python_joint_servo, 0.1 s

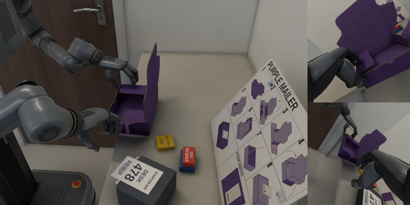R joints -7 43 -5 133 68 -67 -38, 451 -183 897, 21 15 -97, 38 90 22, 46, tips 17 15 124, 26 78 125, 6 78 125, -15 78 121. L joints -17 41 -36 130 -26 -48 63, 454 162 849, 38 -9 -92, -93 1 -38, 54, tips 17 -11 124, 27 -82 124, 6 -80 122, -15 -75 121. Torso joints 650. Base. Camera 647 -687 1394, -8 80 -59, 100 8 -2
right.servo_j([-0.126, 0.747, -0.083, 2.327, 1.195, -1.164, -0.657])
right.gripper.move(0.046)
right.move_thumb(0.017, 0.015, 0.124)
right.move_index(0.026, 0.078, 0.125)
right.move_middle(0.006, 0.078, 0.125)
right.move_ring(-0.015, 0.078, 0.121)
left.servo_j([-0.295, 0.719, -0.623, 2.268, -0.447, -0.842, 1.108])
left.gripper.move(0.054)
left.move_thumb(0.017, -0.011, 0.124)
left.move_index(0.027, -0.082, 0.124)
left.move_middle(0.006, -0.080, 0.122)
left.move_ring(-0.015, -0.075, 0.121)
torso.move(0.650)
base.move(0.000, 0.000, 0.000)

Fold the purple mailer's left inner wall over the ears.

right.servo_j([-0.174, 0.704, -0.075, 2.249, 1.204, -1.111, -0.648])
right.gripper.move(0.047)
right.move_middle(0.006, 0.077, 0.125)
left.servo_j([-0.265, 0.722, -0.638, 2.234, -0.388, -0.857, 1.093])
left.gripper.move(0.053)
left.move_index(0.027, -0.080, 0.125)
left.move_middle(0.006, -0.080, 0.124)
left.move_ring(-0.016, -0.075, 0.121)
torso.move(0.649)
base.move(0.000, 0.000, 0.001)
